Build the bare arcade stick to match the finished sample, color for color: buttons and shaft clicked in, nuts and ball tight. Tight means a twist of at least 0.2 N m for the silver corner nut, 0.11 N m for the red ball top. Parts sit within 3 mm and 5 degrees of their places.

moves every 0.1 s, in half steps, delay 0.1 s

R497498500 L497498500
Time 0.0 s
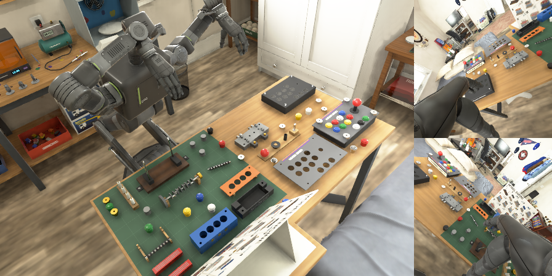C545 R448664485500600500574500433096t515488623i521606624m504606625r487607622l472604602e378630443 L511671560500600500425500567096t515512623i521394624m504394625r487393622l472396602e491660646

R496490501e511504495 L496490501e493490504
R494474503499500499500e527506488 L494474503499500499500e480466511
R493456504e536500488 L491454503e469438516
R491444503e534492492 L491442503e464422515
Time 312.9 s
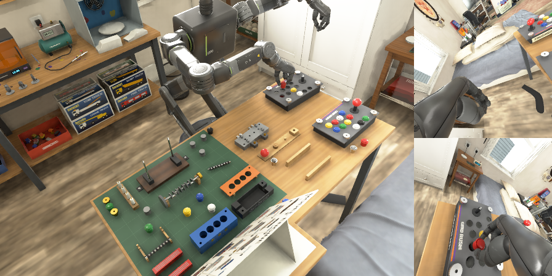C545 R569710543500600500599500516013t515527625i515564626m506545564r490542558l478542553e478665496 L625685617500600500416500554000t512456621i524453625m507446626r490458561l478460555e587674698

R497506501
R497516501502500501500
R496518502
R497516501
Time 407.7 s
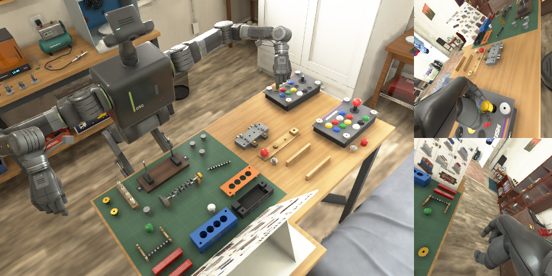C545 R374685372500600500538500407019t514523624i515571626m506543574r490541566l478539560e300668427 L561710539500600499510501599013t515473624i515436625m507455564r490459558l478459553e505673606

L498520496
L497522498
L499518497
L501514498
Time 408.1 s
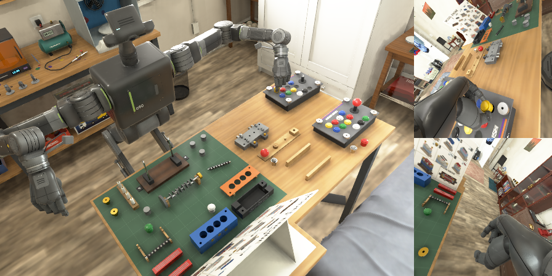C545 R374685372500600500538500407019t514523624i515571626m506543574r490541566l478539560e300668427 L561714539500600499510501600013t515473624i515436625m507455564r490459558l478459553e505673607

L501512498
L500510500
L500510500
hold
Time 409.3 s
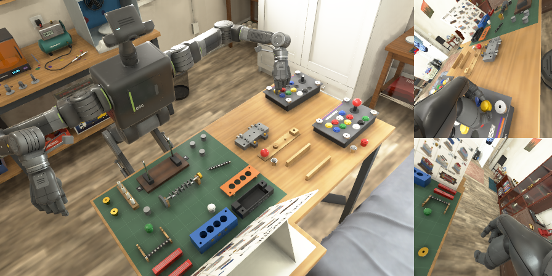C545 R374685372500600500538500407019t514523624i515571626m506543574r490541566l478539560e300668427 L561717539500600500510500600014t515474624i515434626m507455564r490459558l479459552e505673607

Lt500502500i500498500
Lt500503500i500497500
Li500496500m500500502r500500501l500501502
Lt500501500m500501505r500500502l500500503
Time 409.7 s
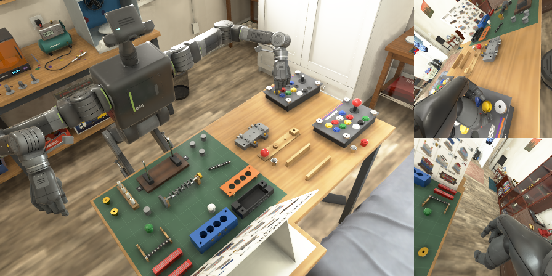C545 R374685372500600500538500407019t514523624i515571626m506543574r490541566l478539560e300668427 L561717539500600500510500600018t515477624i515432626m507455564r490459558l479459553e505673607

Lm500501507l500501503
Lr500500502l500500503
L499492497r500500502
L499482497506500499500m500500502r500500502l500500502
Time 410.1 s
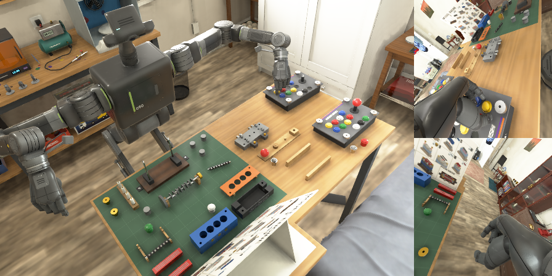C545 R374685372500600500538500407019t514523624i515571626m506543574r490541566l478539560e300668427 L561717539500600500510500600019t515478624i515429626m507457571r490459561l478460556e505673607

L500474500513500499500m499500502r500500502l500500502
L501472506523500498500r500500502
L503476514528500497500m500500502r500500502
L504486519530500499500m500500501r500500502l501501501
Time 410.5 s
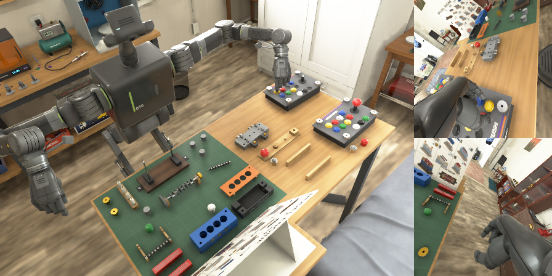C545 R374685372500600500538500407019t514523624i515571626m506543574r490541566l478539560e300668427 L561712540501599511510489599019t515477624i515429626m506457573r490459564l478460558e506672606

L504498519523500498500
L504510512r500501501
L501518506
L501520503r500500501
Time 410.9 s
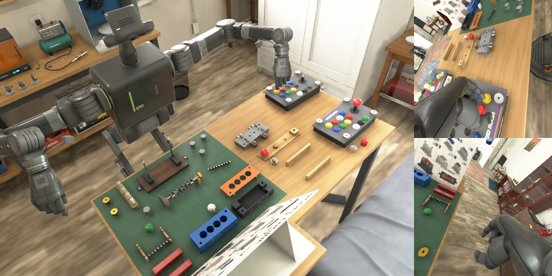C545 R374685372500600500538500407019t514523624i515571626m506543574r490541566l478539560e300668427 L562712544503597523509476597019t515477624i515429626m506457574r490460565l479461559e508670604

L500516500
L502518501
L501518503i499498500
hold
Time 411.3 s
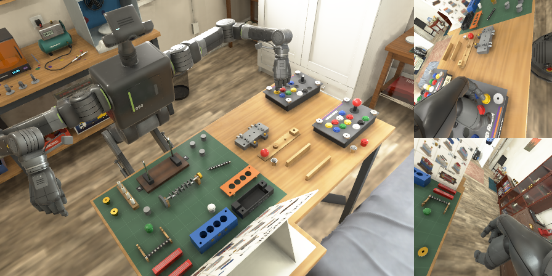C545 R373685372501600500538500407019t514523624i515571626m506543574r490541566l478539560e300668427 L562714543503597522509478597018t515477624i516432625m506457574r490460566l479461559e508670604

Li499495501
Li499494502
hold
L501512506t500501500i500491502
L501500506i500490502
L500488500i500490502
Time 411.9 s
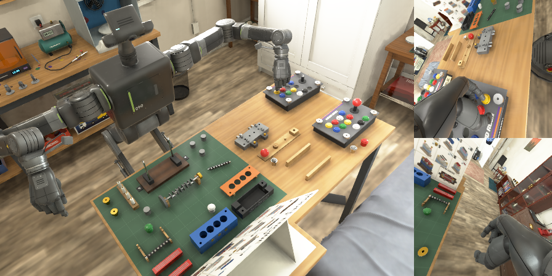C545 R373685372501600500538500407019t514523624i515571626m506543574r490541566l478539560e300668427 L561714543503597522509478597018t515478624i515432625m506457574r490460566l479461559e508670605

L488482475502500501500i500491501
L472482445497500501500i500497500e513500492
L457486420i500503499e519500486
L452488407496500499500i500505499e523496480
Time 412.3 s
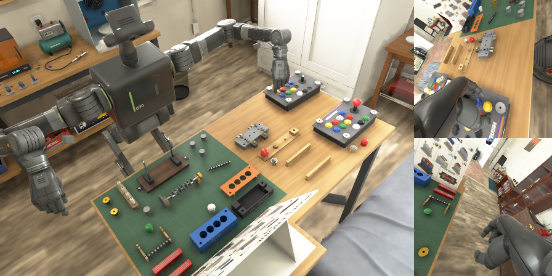C545 R374685372500600500538500407019t514523624i515571626m506543574r490541566l478539560e300668427 L558711537502598522509478597024t515478624i515422626m506457574r490460566l479461559e509670604

L448492398e528492473
L448496398494500501500
L447498399
L447496399494500501500i500501500
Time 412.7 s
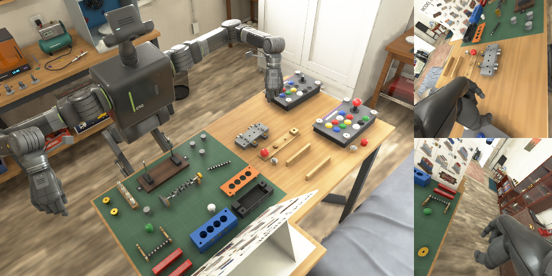C545 R374685372500600500538500407019t514523624i515571626m506543574r490541566l478539560e300668427 L547710517502598520509480598022t515479624i515427625m506457574r490460566l479461559e514669598

L447496399494500501500
L447498399494500501500
L447500399494500501500
L447500399494500501500e543478430
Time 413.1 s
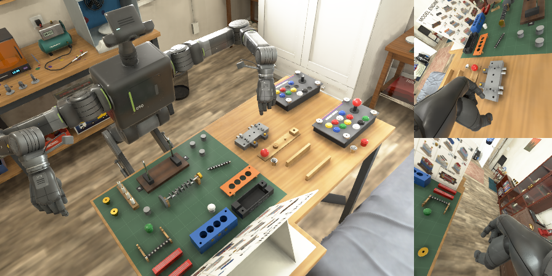C545 R374685372500600500538500407019t514523624i515571626m506543574r490541566l478539560e300668427 L536710496502599517509483598021t515479624i515427625m506457574r490460566l479461559e523666588

L447500399494500501500
L447498399
L448502402496500499500
L447500399494500501500
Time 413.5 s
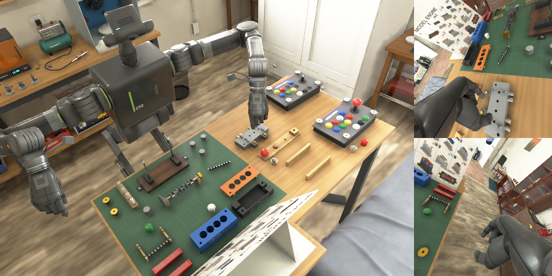C545 R374685372500600500538500407019t514523624i515571626m506543574r490541566l478539560e299668427 L525710475501599515510485598021t515479624i515427625m506457574r490460566l479461559e531661572

L449500400493500500500e522484404
L449502400494500501500e515480399
L448502402494500501500e509482397
L446502401494500501500
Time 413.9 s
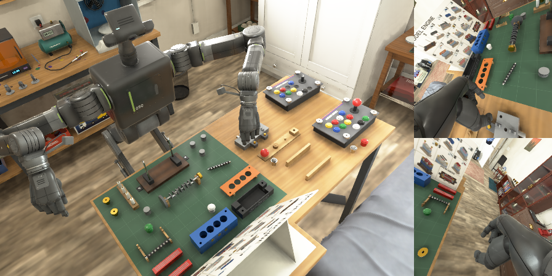C545 R374685372500600500538500407019t514523624i515571626m506543574r490541566l478539560e299668427 L515710454501599511510489599021t515479624i515427625m506457574r490460566l479461559e536658552

L448502402496500499500
L448500402494500498500
L448502402493500500500e483496400
L448504405e477496402
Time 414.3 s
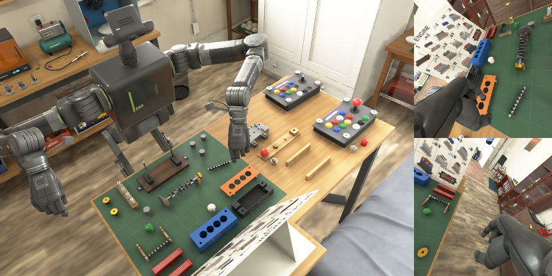C545 R374685372500600500538500407019t514523624i515571626m506543574r490541566l478539560e299668427 L504711434501600508510492599021t515479624i515427625m506457574r490460566l479461559e535656530

L448504402494500501500e469498399
L450504403
L450506403493500500500
L450506403
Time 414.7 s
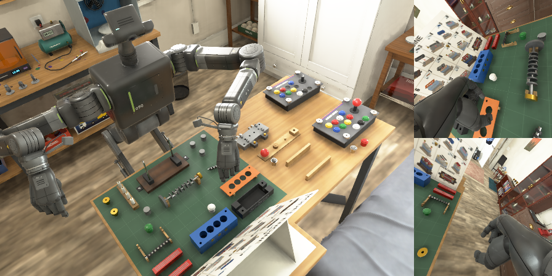C545 R374685372500600500538500407019t514523624i515571626m506543574r490541566l478539560e299668427 L493712413500600506510494599021t515479624i515427625m506457574r490460566l479461559e529656509

L452508410493498500500
L459506422e450506428
L469506443494500498500
L479502459494500498500
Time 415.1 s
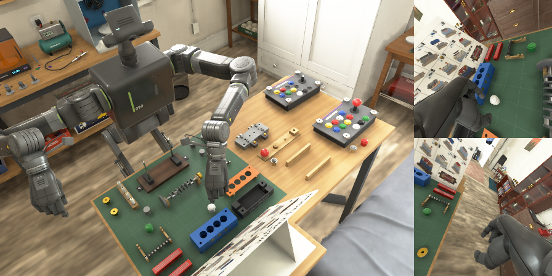C545 R374685372500600500538500407019t514523624i515571626m506543574r490541566l478539560e300668427 L483714395500600503509497600021t515479624i515427625m506457574r490460566l479461559e519659492

L491502482
L498500496497500501500
hold
hold
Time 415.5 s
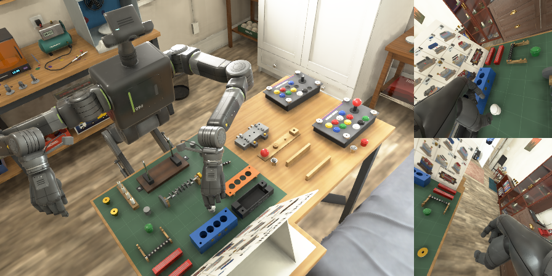C545 R374685372500600500538500407019t514523624i515571626m506543574r490541566l478539560e300668427 L481715391500600501509499600021t515479624i515427625m506457574r490460566l479461559e515660487

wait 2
L501496503
L501496506
L500496507
hold
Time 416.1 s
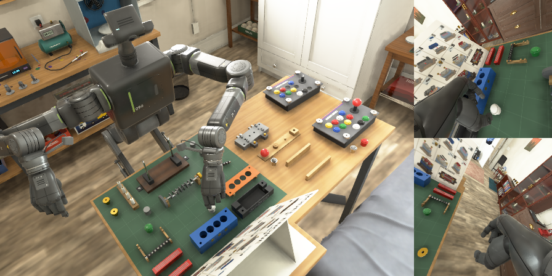C545 R374685372500600500538500407019t514523624i515571626m506543574r490541566l478539560e300668427 L481715391500600500510500600021t515479624i515427625m506457574r490460566l479461559e516660488

hold
hold
L499510502
L499522502
L499536502
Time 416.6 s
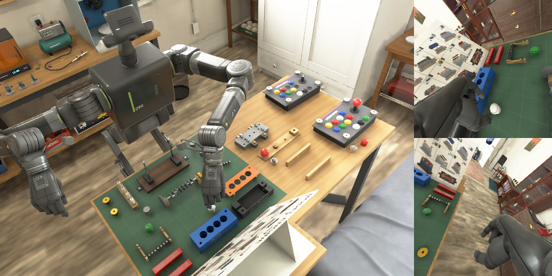C545 R374685372500600500538500407019t514523624i515571626m506543574r490541566l478539560e300668427 L481715392500600500509500600021t515479624i515427625m506457574r490460566l479461559e516660488

L499540502
L498538503500502500500
L501530503
L501518503
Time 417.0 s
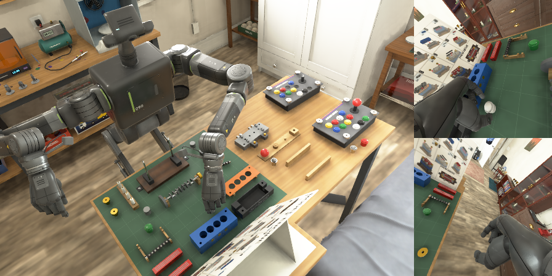C545 R374685372500600500538500407019t514523624i515571626m506543574r490541566l478539560e300668427 L481723391500600500510500600021t515479624i515427625m506457574r490460566l479461559e516664487

L501510503
Le498496499
hold
hold
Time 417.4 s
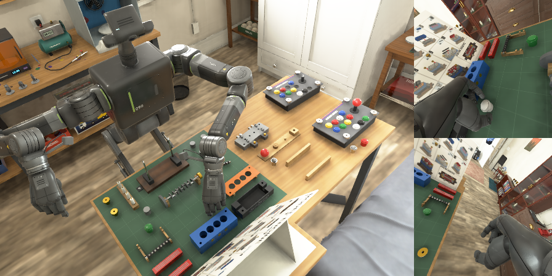C545 R374685372500600500538500407019t514523624i515571626m506543574r490541566l478539560e300668427 L481727392500600501510499599021t515479624i515427625m506457574r490460566l479461559e515666487

hold
Lt500497500i500502500
Lt500495500i500505500
Lt500495500
Lt500495500i500505500
Lt500496500i500505500
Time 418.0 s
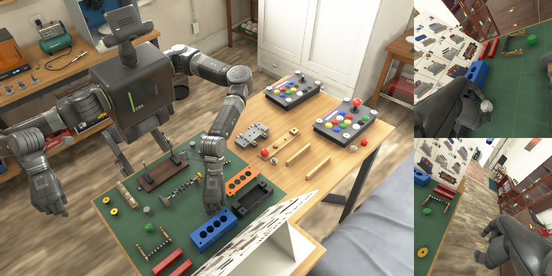C545 R374685372500600500538500407019t514523624i515571626m506543574r490541566l478539560e300668427 L481726392500600500510500599015t515474624i515431625m506457574r490460566l479461559e515665487

Lt500496500i500505500
Lt500497499i500503499
Lt501493498i501507498m500500497r500500497l500500498
L501496503
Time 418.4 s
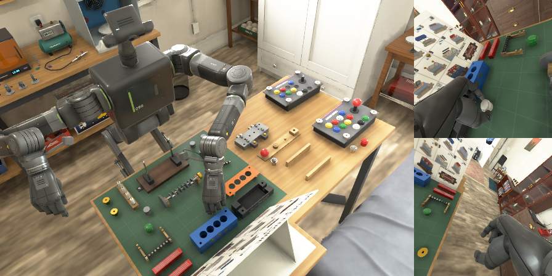C545 R374685372500600500538500407019t514523624i515571626m506543574r490541566l478539560e300668427 L481726392500600500510500599012t515472625i515433626m506457574r490460566l479461559e515665487

L502484504500494500500t500492498i500507498m500500497r500500497l501500497
L505470511500490500500m500500497r500500497
L516456530499484502500m500500497r500500497l501499498
L532454553500480500500m500500497r500500497l500500498
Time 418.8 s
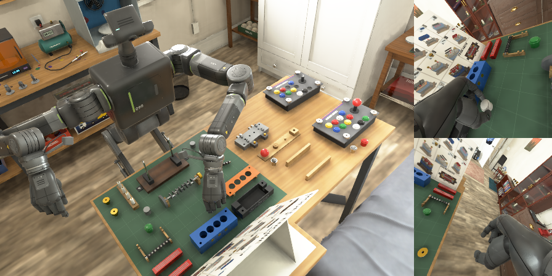C545 R374685372500600500538500407019t514523624i515571626m506543574r490541566l478539560e300668427 L481724392500600500507500600011t515471624i515434625m506457570r490460562l479461556e516664488

L542458570500478500500e540462558
L547464580500478500500m500500497r500499498l500500498
L549470584500478500500
L550476587500478500500
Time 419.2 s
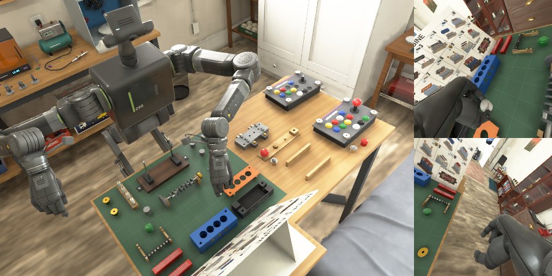C545 R374685372500600500538500407019t514523624i515571626m506543574r490541566l478539560e300668427 L489716405500600500492500600011t515471624i515433625m506456567r490460560l479461554e524657499

L550480587502478501500m500499499r499499498l500499499e534484578
L551482585502478501500e526480576
L551484585502476501500
L551486585500476500500
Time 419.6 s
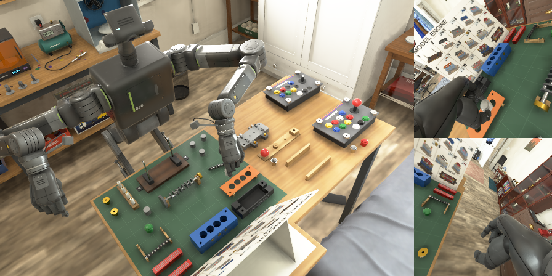C545 R374685372500600500538500407019t514523624i515571626m506543574r490541566l478539560e299668427 L499712422500600499476500597011t515471624i515433625m506456565r490458558l479460553e531653516

L550488587503478499500
L551488585503478499500
L551488585500478500500
L551490585500478500500e505500593
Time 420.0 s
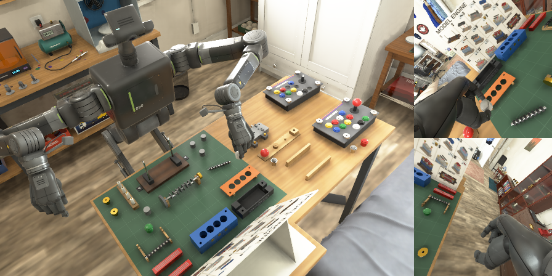C545 R374685372500600500538500407019t514523624i515571626m506543574r490541566l478539560e299668427 L510709439500600500460500592012t515471624i515433625m506456565r490458557l478459552e535653533

L552490588502478501500
L551490585502478501500
L553492586500478500500
L553494586501478498500
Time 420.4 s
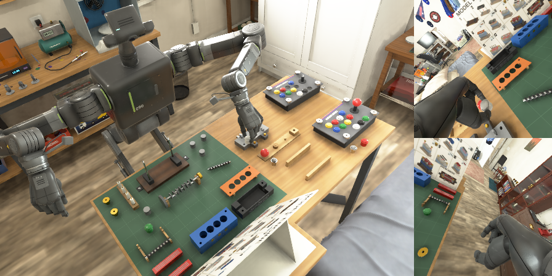C545 R374685372500600500538500407019t514523624i515571626m506543574r490541566l478539560e300668427 L520707456500600500447500585012t515471624i515433625m506456565r490458557l478459552e535655552

L552494588503478499500
L551494585502476501500
L551496585500476500500
L551496585500478500500
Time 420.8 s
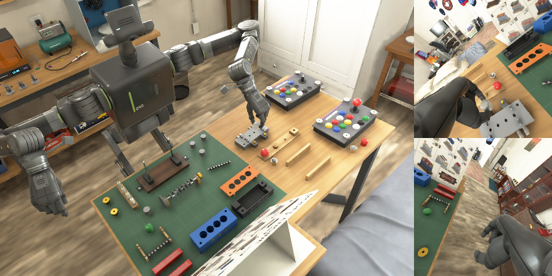C545 R374685372501600500538500407019t514523624i515571626m506543574r490541566l478539560e300668427 L531706474500600500434500575012t515471624i515433625m506456565r490458557l478459552e531659570

L553496586500478500500
L552496583502478501500
L552500583503478499500
L552500583501478498500
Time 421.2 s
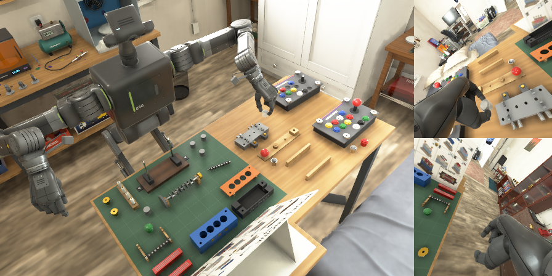C545 R374685372500600500538500407019t514523624i515571626m506543574r490541566l478539560e300668427 L541706491500600499423500563012t515471624i515433625m506456565r490458557l478459552e524664586

L553500586500476500500
L553500586500476500500
Re498500499 L552502583502478501500e459528542
L554502585503478499500
